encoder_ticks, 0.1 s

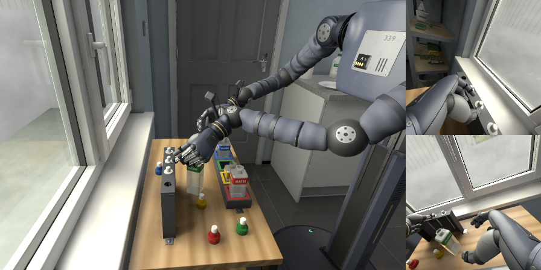R joints -5 50 -20 110 22 -23 92, 521 -243 178, 39 72 -57, 88 -48 0, 63, tips 15 8 125, 24 85 126, 7 86 126, -10 40 66, -22 39 60. L joints 43 -11 -58 54 -32 -75 152, 688 -56 186, 77 -29 -57, -35 -94 0, 15, tips 15 -26 125, 15 -70 125, 6 -43 74, -10 -40 66, -22 -39 60. Torso joints 778. Camera 776 546 556, -25 -86 -44, -97 26 3
1995,2620,1819,3304,2297,1782,3094,63,15,8,125,24,85,126,7,86,126,-10,40,66,-22,39,60,2538,1919,1386,2664,1681,1190,3776,15,15,-26,125,15,-70,125,6,-43,74,-10,-40,66,-22,-39,60,778

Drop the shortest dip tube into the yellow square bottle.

1994,2620,1820,3306,2296,1781,3094,63,15,8,125,24,86,126,7,86,126,-10,40,66,-21,39,60,2574,1903,1355,2597,1716,1213,3809,9,15,-31,125,15,-66,125,6,-44,74,-10,-40,66,-21,-39,59,777
